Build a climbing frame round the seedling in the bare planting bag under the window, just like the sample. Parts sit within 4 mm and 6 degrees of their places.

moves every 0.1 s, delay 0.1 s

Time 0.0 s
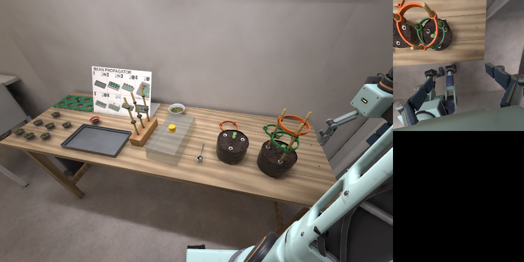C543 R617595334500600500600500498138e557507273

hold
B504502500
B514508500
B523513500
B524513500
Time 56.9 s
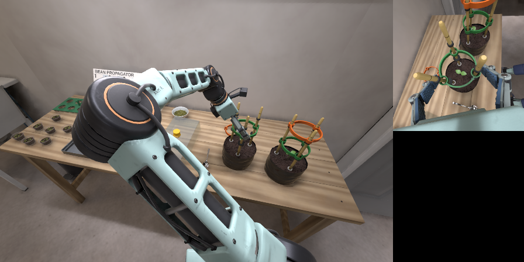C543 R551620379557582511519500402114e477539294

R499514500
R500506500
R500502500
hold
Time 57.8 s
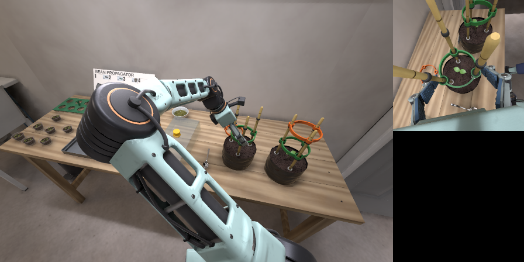C543 R551627379557582511519500402115e476542296

hold
hold
hold
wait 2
R491498499
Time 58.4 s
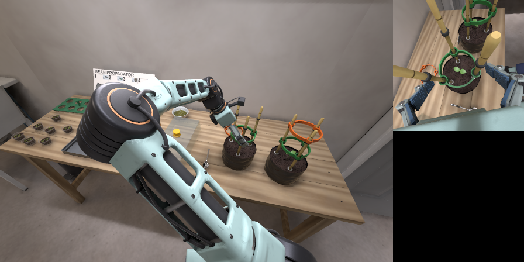C543 R551627379557582511519500402138e476542296

R479496501
R466496511500498500500e490509495
R460497524500496501500e492513504
R465501538499494502500
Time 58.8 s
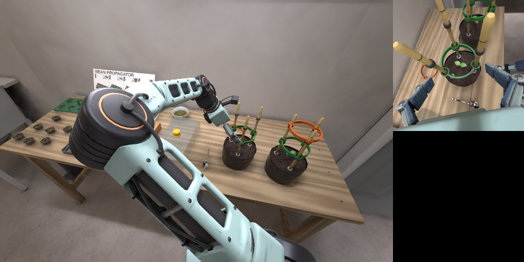C543 R543626381556582512520501402138e474543294

R476505548498492503500
R487511554498489504500
R493515555498486506500
R504520552498484507500
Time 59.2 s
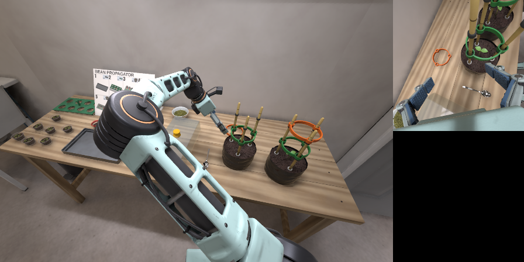C543 R531628400552584516532498405138e477550305

R515523547498483507500
R530526536499484506500
R540529524500487505500
R543533515500490504500
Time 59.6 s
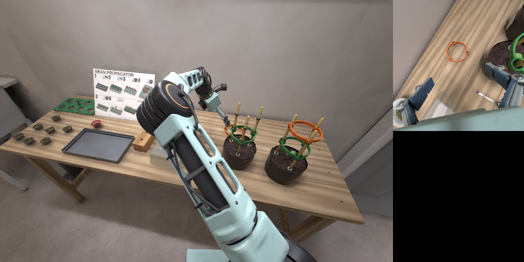C543 R537638419540589522552498415138e491553321

R538535511500493503500e526508520
R526530507500496502500e516511515
R514523504
R505510502
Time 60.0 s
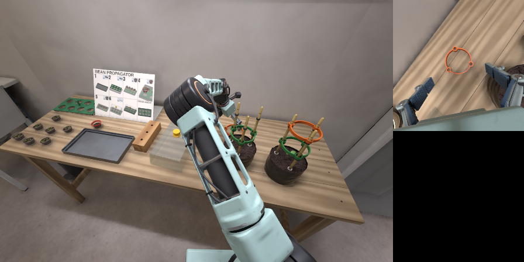C543 R552652424534591525561499421138e502556330

hold
R500500500
hold
hold
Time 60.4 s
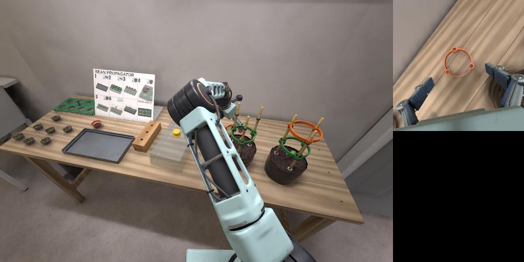C543 R553655425533591526561500421138e502558331

hold
R502507501
R504515503
R506525506
R507529507
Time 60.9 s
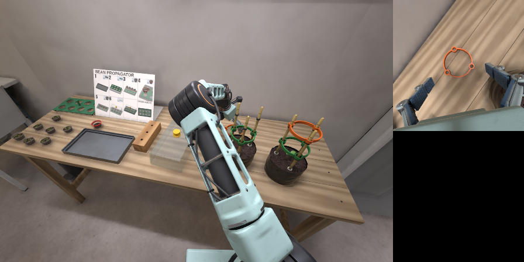C543 R554658425533591525561500421138e503559332

R507529505
R505523504
R503514502
R501507502
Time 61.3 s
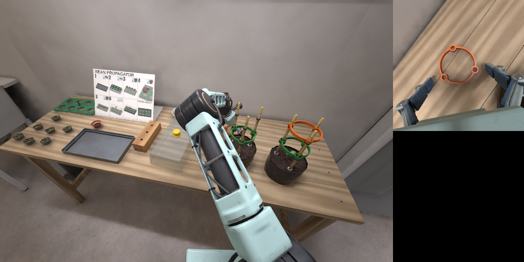C543 R557670428534591525561499421138e506567336

R500503500
hold
R500500500
R500500500500500500460
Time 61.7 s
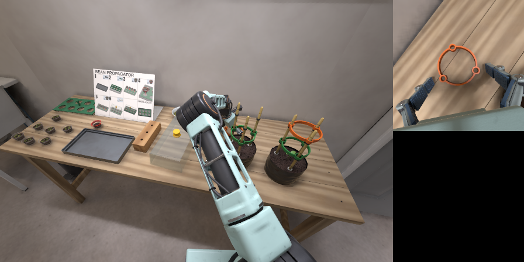C543 R557672428533591526561500421138e506569337

R500500500
hold
hold
hold
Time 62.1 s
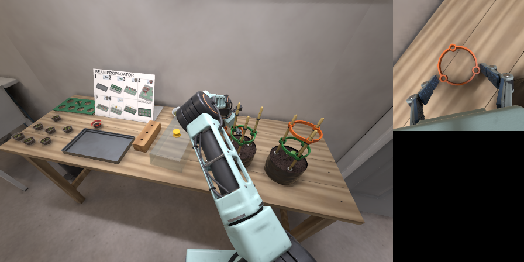C543 R557672428533591526561500421112e506569337

hold
R500499500
R501491500
R501479500
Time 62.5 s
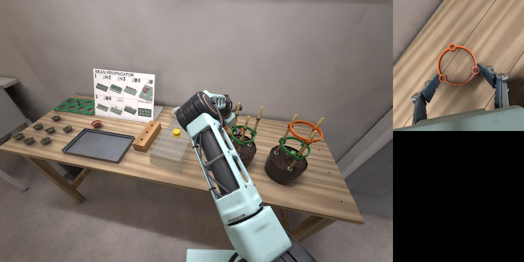C543 R557671428533591526561500421109e506568337

R500464500
R499455500
R500460499500500500500
R500473500
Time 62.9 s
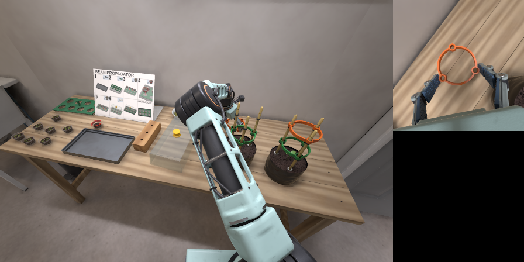C543 R557656428533591526561500421109e506560334

R500487500
hold
hold
hold
hold
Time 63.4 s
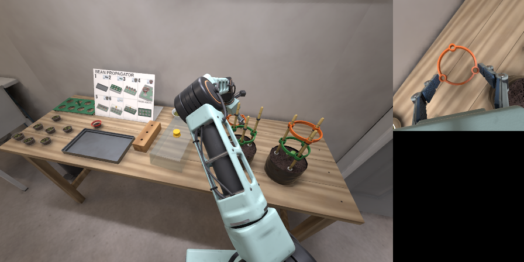C543 R557651428533591526561500421109e506557332

R501492498500501500500
R502481494500502500500
R502467489500504500500e495484488
R503457485500505500500e494479485
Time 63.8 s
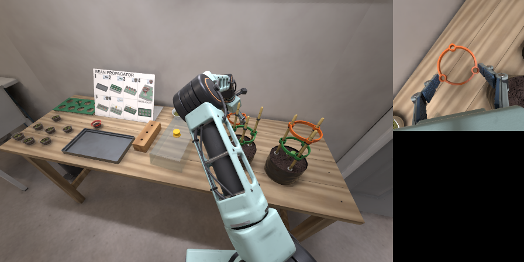C543 R557645426534591525560500420109e506554331

R502451483499505500500
R503450481499506500500
R503451481499506500500
R502451480500506500500
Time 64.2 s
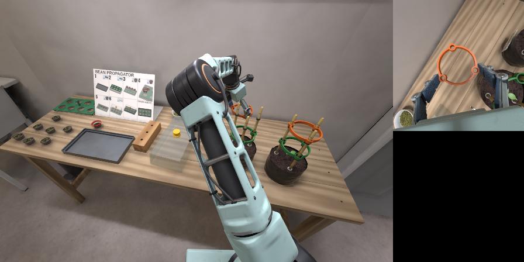C543 R558624419536591523553500415109e504544323

R501451478499506499500
R499452476499506499500
R497453475499506500500e496482478
R497456472499506500500e495483476
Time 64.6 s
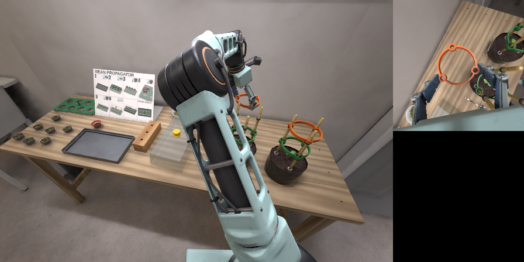C543 R559603409538590520546500411109e504534314

R494458468499506500500e495482473
R492462464499507499500
R489470461499510499500
R486482459499512500500
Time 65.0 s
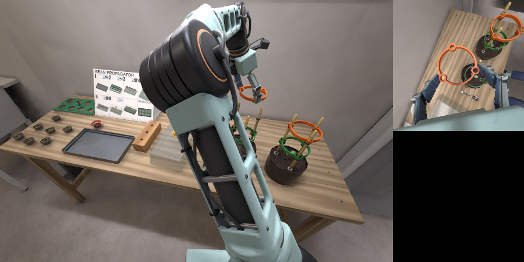C543 R556586395539590516537500407109e501525302

R485498463499512500500
R487510469499511500500
R492514482499508499500
R496512492
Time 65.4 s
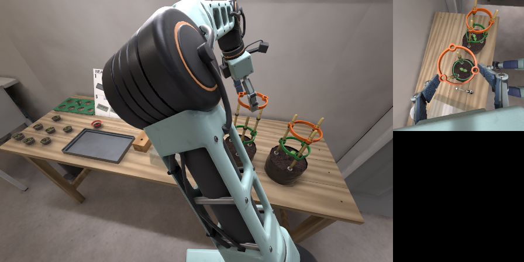C543 R550586380541591510522500402109e497521290

R498507498
R499503499
hold
R500500500
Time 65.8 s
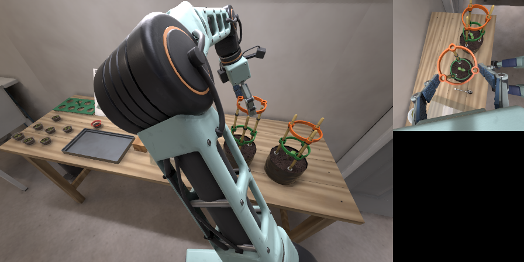C543 R549588379542590508520500402109e495522289

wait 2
R500505501
R499511501
R499514501
R499516500
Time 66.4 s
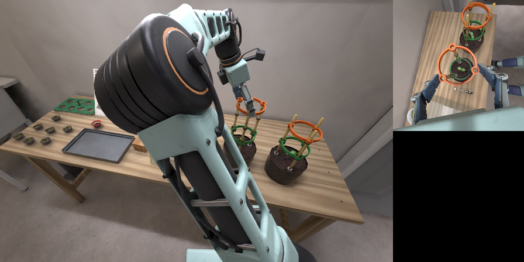C543 R549591379542590508520500402109e494523290

R500523500
R500528500
R500526500
R500518500e493507503
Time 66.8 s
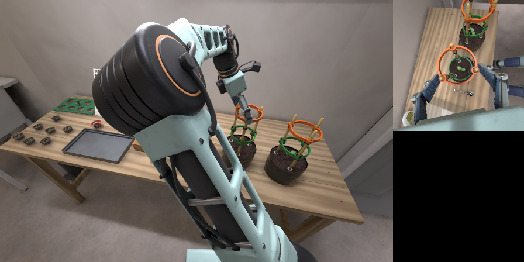C543 R549600379542590508520499402109e492525291

R500510500e495505502
R499505500
hold
hold
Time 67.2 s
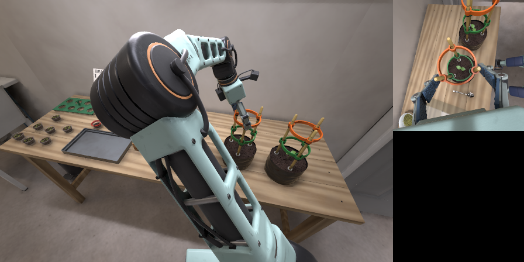C543 R549605379542590508520500402109e491526292

hold
R500501500500500500527
hold
hold
hold
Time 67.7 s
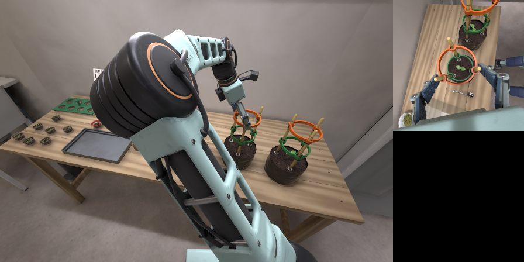C543 R549605379542590508520500402115e491526292

hold
hold
R496499499
R490497498
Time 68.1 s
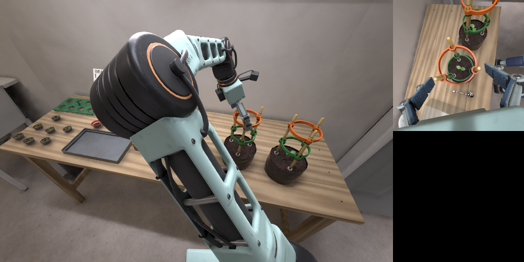C543 R549605379542590508520500402136e491526292

R480494496
R469492494
R461491492
R459490492
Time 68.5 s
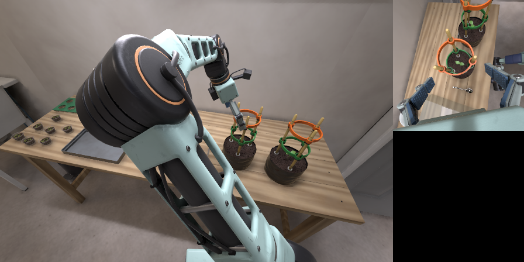C543 R541603378542590509520500402136e488526288

R466491493
R475494495
R486497497
hold
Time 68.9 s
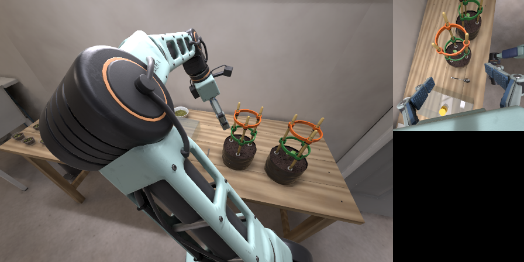C543 R526599375542590509520500402136e484527282

hold
hold
hold
hold
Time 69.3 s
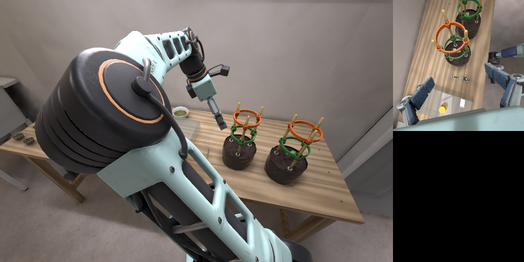C543 R525599374542590508520500402136e484527282

hold
hold
hold
hold
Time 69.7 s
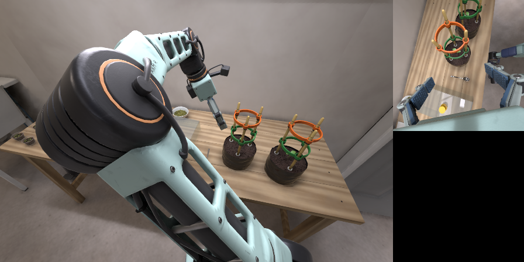C543 R525599374542590508520500402136e484527282

hold
hold
hold
hold
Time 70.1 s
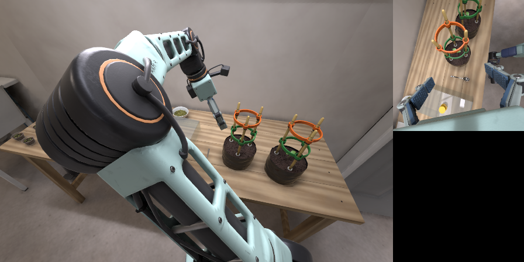C543 R525599374542590508520500402136e484527282

done
